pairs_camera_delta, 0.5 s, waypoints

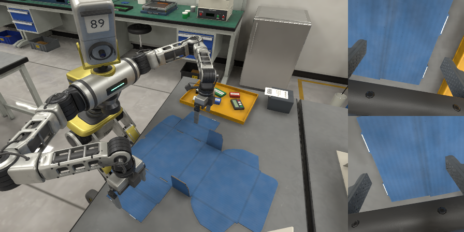R -145 251 727, 2 75 66, 57 -55 61, 110. L 137 -6 1042, -3 79 61, 57 -49 67, 110. Base. Camera 702, 1 -77 -64

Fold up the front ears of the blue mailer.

R: position x=-37 y=-41 z=+48 rotation rx=+0.3 ry=+0.3 rz=-0.3 grip=-55 | L: position x=-76 y=-8 z=+8 rotation rx=-0.6 ry=-0.1 rz=+0.2 grip=-55
